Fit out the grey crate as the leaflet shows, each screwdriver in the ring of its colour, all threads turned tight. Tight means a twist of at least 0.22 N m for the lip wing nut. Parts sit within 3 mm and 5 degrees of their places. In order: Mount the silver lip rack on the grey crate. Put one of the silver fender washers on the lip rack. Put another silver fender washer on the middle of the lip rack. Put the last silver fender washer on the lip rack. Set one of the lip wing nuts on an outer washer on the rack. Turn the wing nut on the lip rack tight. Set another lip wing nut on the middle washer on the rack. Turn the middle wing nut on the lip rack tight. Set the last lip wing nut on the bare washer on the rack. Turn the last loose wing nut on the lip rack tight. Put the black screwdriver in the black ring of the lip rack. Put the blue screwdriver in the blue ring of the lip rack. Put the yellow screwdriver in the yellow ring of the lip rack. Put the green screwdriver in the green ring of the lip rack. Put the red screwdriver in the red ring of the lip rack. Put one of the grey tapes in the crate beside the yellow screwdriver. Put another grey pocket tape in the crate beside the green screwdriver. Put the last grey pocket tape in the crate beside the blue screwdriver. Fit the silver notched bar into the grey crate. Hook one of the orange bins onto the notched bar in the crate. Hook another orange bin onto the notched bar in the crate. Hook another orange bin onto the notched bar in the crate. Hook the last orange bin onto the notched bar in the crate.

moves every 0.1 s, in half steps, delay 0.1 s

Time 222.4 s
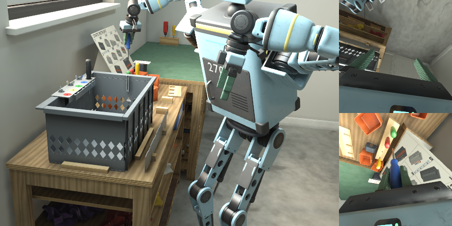C521 R446589757480594529418500443025e531513737 L549580518479598501498500400110e630537487

R462464380498476500500e483490492
R462464378498474500500
R462462378498474500500
R464464378498474500500
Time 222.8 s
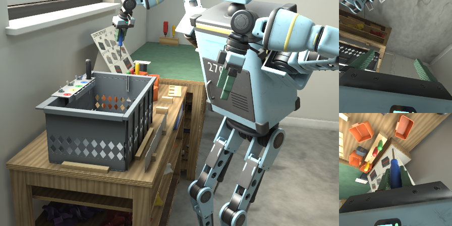C521 R439580731475594524430499429025e526510735 L549580518479598501498500400110e630537487

R464462378498474500500
R464462378498476500500
R464462380500476500500
R464462378500474500500
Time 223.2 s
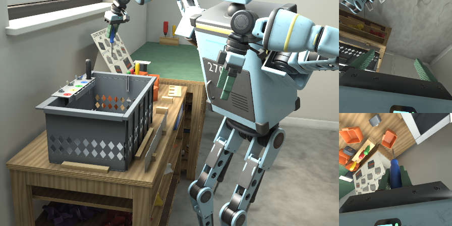C521 R431572705471594519444499417025e515509730 L549580519479598501498500400110e630537487

R464462376498474500500e439488462
R464462378498474502500e439484451
R464462376498474502500e440480443
R464462374498474500500e441478433
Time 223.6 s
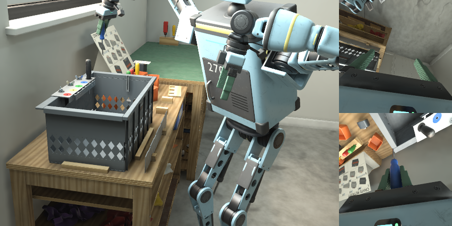C521 R424564678468594512461499408025e501506720 L549580518479598501498500400110e630537487

R464466374498474500500e446474424
R463482372498474500500e443484421
R464500374498476500500e440500423
R468538389498482500500e437518435
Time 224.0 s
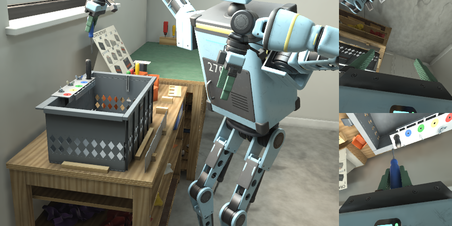C521 R418560655467594506476498403025e492502707 L549580518479598501498500400110e630537487

R475570413498488502500e441530451
R483590446
R493594477
R497576494498498500500
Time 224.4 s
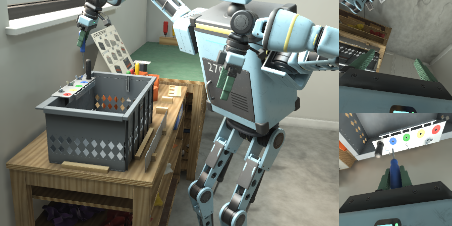C521 R413577639466594504483498401025e478508695 L549580518479598501498500400110e630537487

R500550500
R500526500
R500508500
hold
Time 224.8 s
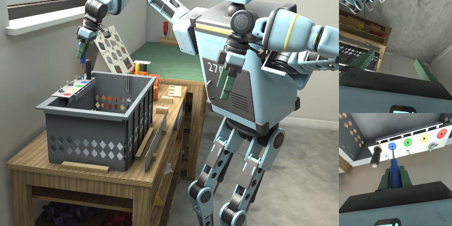C521 R413584638466594503484497401025e476510695 L549580518479598501498500400110e630537487

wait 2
R502504500500500502500
R502508500
R502510502
R502510502500500502500
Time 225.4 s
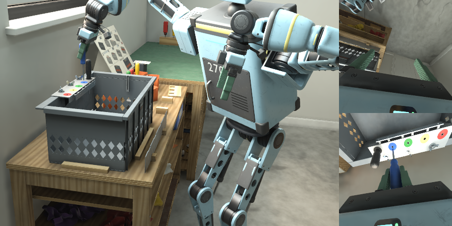C521 R413585638465594503484497401025e476511695 L549580518479598501498500400110e630537487

R502510500
R500508498
R500510500
R500510500
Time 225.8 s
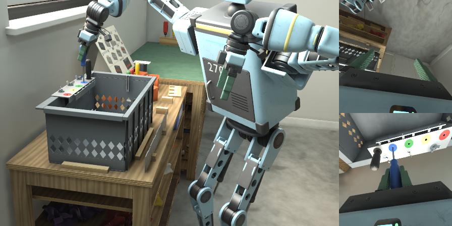C521 R413588638465593503484497401025e476511695 L549580518479598501498500400110e630537487

R500510500
R500508500
R498506500
hold
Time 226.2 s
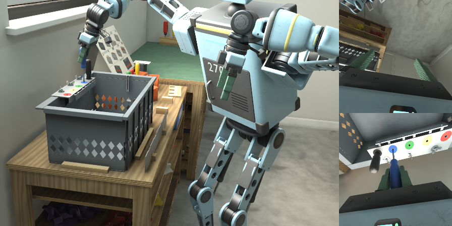C521 R413590638465594503484497401025e475511694 L549580518479598501498500400110e630537487

hold
hold
R500520500
R500544498
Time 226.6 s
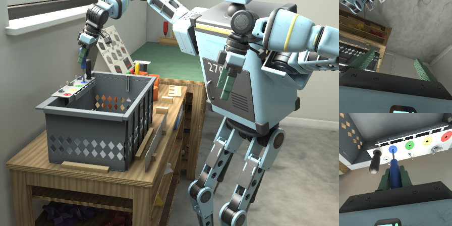C521 R413590638465594503484497401025e475512694 L549580518479598501498500400110e630537487

R498560500
R498558500
R498550500
R498538500500500500515
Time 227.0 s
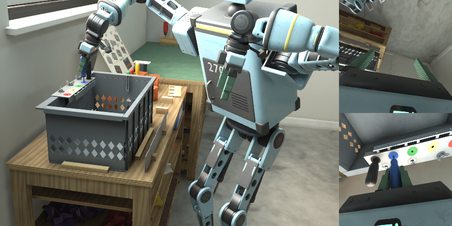C521 R413602638465594503484498401025e472516692 L549580518479598501498500400110e630537487

R498520500
hold
hold
R502500500
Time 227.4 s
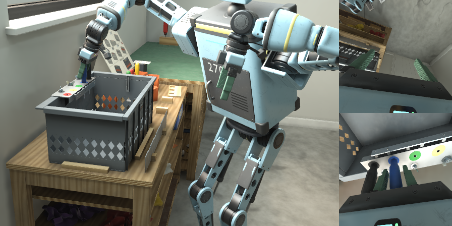C521 R413606638465594503484497401040e471517691 L549580518479598501498500400110e630537487

hold
hold
hold
hold
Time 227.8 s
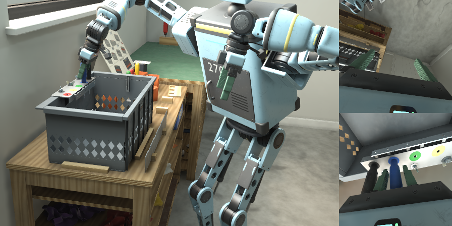C521 R413606638465594503484497401040e471517691 L549580518479598501498500400110e630537487

R510472499
R518442498
R518414502
R518404512
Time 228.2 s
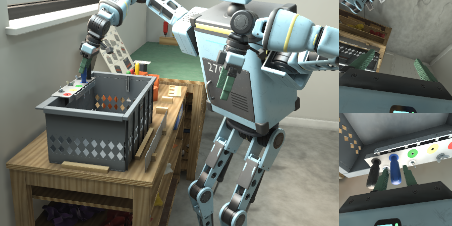C521 R416595638465594503484497401040e475513694 L549580518479598501498500400110e630537487

R519404542500502500500
R521420572500504502500
R524450596502506502500
R528478607502508502500
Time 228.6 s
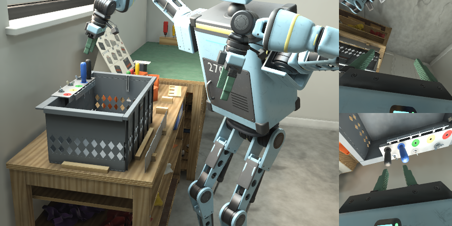C521 R421578651464593504482497402040e485511710 L549580518479598501498500400110e630537487

R530500607502508504500
R527512601502508504500
R526520593502508504500
R526524593502508504500
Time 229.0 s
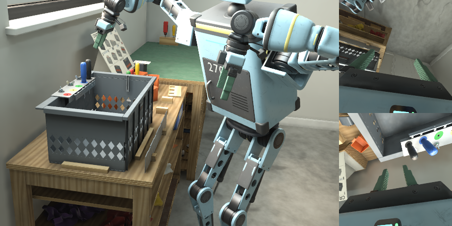C521 R427580673461592507477497403040e497520728 L549580518479598501498500400110e630537487

R526526595502508502500e571508547
R529526601502510502500e577494536
R533530613502510504500
R534534623503510506500
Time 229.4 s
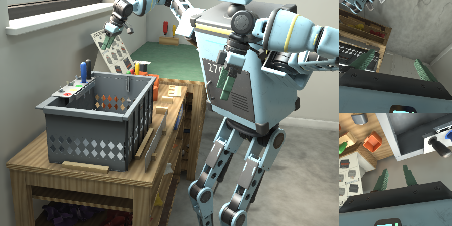C521 R433586694459591510471498404040e514520737 L549580518479598501498500400110e630537487

R536536626502510504500
R539536628502510504500
R538536626502512504500
R536536626504512503500
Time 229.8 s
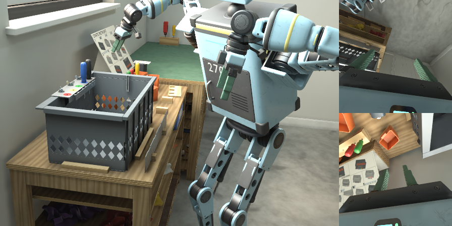C521 R439593718457589514465498406040e528518739 L549580518479598501498500400110e630537487

R536536626504510503500
R536536624502510504500
R536536626502510504500
R536536624502510504500
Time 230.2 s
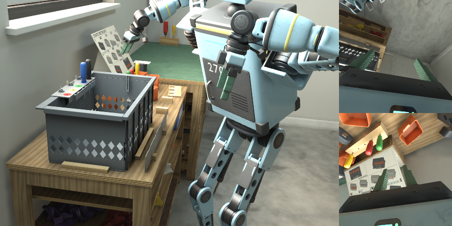C521 R448602749456587520457499410040e542520741 L549580518479598501498500400110e630537487

R538534626504510503500
R538534624504510503500
R536536624502510504500
R536538624502510504500
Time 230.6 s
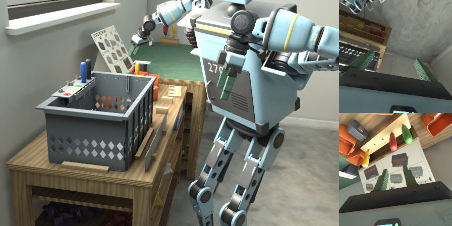C521 R456609776455586525451499413040e547527744 L549580518479598501498500400110e630537487

R536544622504510503500
R533554613502508504500
R524570590
R512578561502502500500
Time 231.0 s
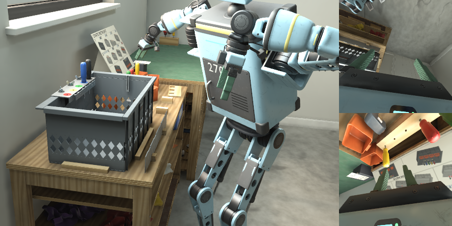C521 R463621800454584529446499416040e549542749 L549580518479598501498500400110e630537487

R498566534
R492544515
R494520503
R498506500
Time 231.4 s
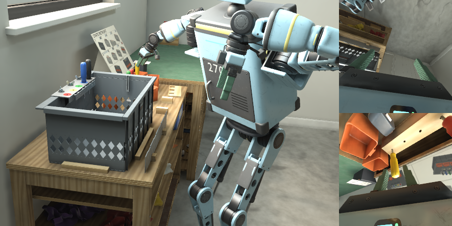C521 R462632805454584530446500416040e545550750 L549580518479598501498500400110e630537487

hold
hold
R489516509
R480532519498500502500
R474542519
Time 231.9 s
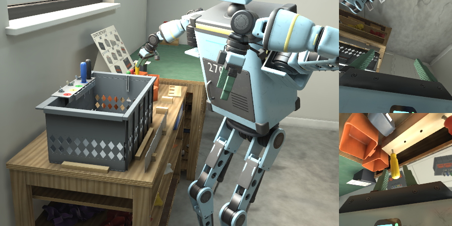C521 R460634806454584530446500416040e542555751 L549580518479598501498500400110e630537487

R478542519
R479536513
R485528510
R491516505
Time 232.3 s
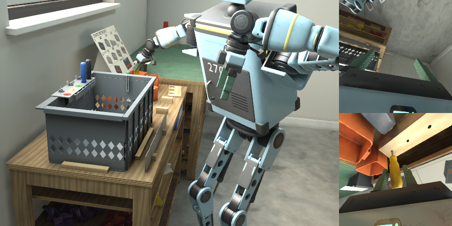C521 R456642810453584529446499416040e536564751 L549580518479598501498500400110e630537487

hold
hold
R502500500500502500472
hold
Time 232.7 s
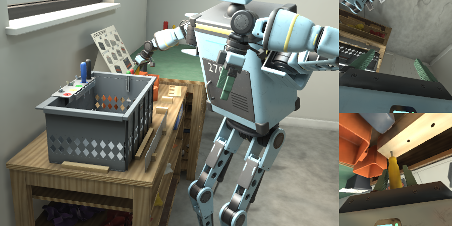C521 R455643811453584529445499416039e536564751 L549580518479598501498500400110e630537487

R500500500500500500500
hold
hold
hold
R500470500
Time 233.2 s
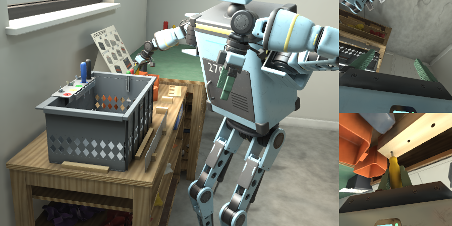C521 R455643811454584530445499416025e536564751 L549580518479598501498500400110e630537487

R498438500
R500418498
R496412488
R489404463
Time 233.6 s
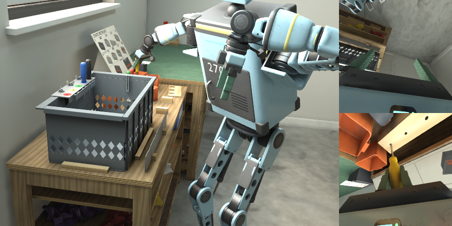C521 R455630810454584529445499416025e539554751 L549580518479598501498500400110e630537487

R484402438
R479406416500496500500
R476410404500494500500
R473416397500494502500
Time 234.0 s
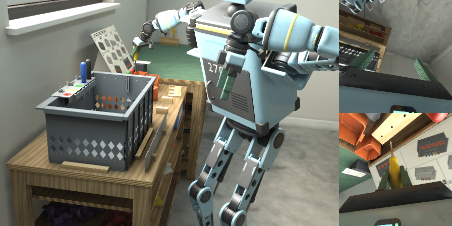C521 R452612798454584529446499416025e543539749 L549580518479598501498500400110e630537487

R472422393498494502500
R472430389498492500500
R471440383500492500500
R470448377500492500500
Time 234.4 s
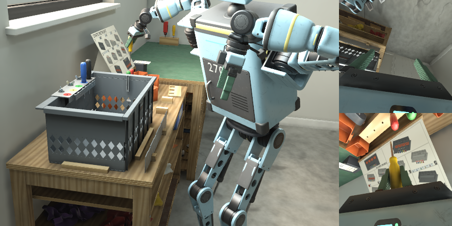C521 R446594772452584526451499413025e544521742 L549580518479598501498500400110e630537487

R468454375498492500500
R468458375498490500500e480476488
R468462377498490500500e481516510
R468462377498492500500e472528518
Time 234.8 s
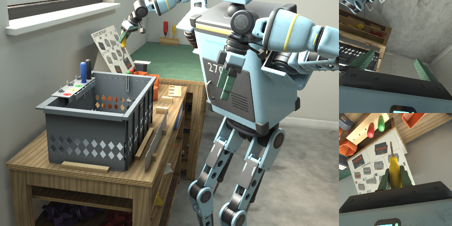C521 R440584745451584523457499410025e540516740 L549580518479598501498500400110e630537487

R468460375500492502500e456510504
R468460375500492502500
R468460373500490500500
R468458373498490500500
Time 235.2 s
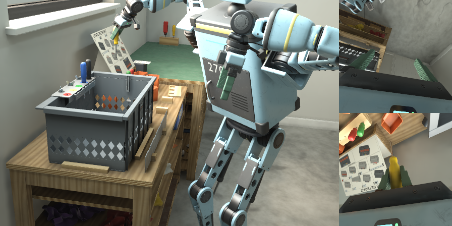C521 R434576721449583520461499408025e532517740 L549580519479598501498500400110e630537487

R468460373498492500500
R468460373500492500500
R470460373500490500500
R470460373498490502500e417484450
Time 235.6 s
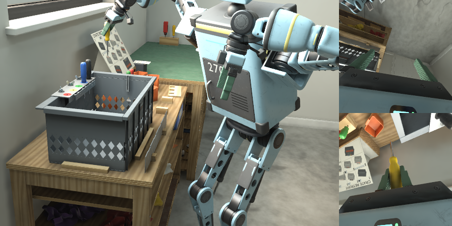C521 R427567691448584517467499405025e510515732 L549580519479598501498500400110e630537487

R470460377498490502500e427468435
R470462375498490502500e435454418
R467466369498490502500e443448402
R467476365498490502500e448450392
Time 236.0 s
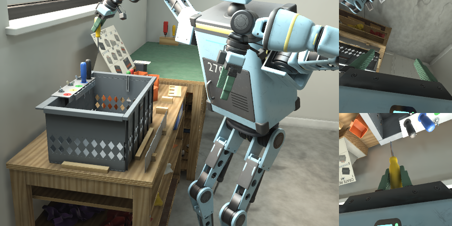C521 R421559665447584513473498404025e495506715 L549580519479598501498500400110e630537487

R468490363498488500500e442474396
R468508363498488500500e431502404
R469528369498490502500e424528411
R470550377498490502500e425544417
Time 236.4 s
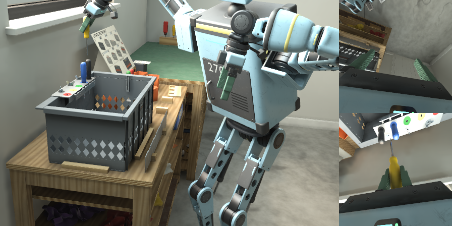C521 R414559636447584509479498402025e481505694 L549580518479598501498500400110e630537487

R473570386500492502500e429554418
R478578404498494502500e440558427
R484578421498496502500e452558440
R489564449e467548460
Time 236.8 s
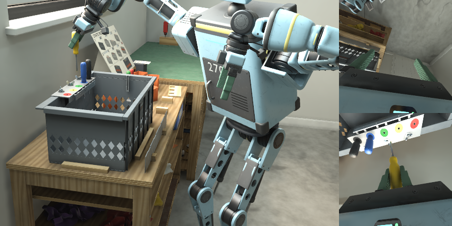C521 R409574614447584507483498402025e467517678 L549580518479598501498500400110e630537487

R494544472e481530480
R497526490e491516493
Re500500500
R500500500
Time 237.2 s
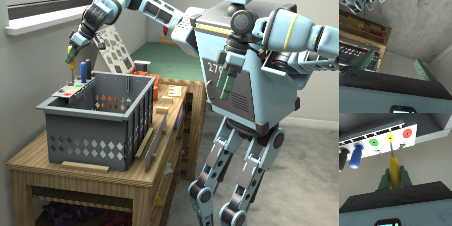C521 R407582609446584506484497401025e465521675 L549580518479598501498500400110e630537487

hold
hold
R500504500
R500508502
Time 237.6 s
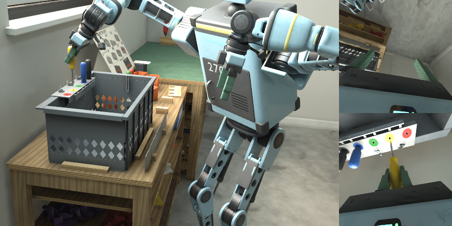C521 R407583609446584506484497401025e465521675 L549580518479598501498500400110e630537487

R502510502
R502508502
R500510502
R500510500
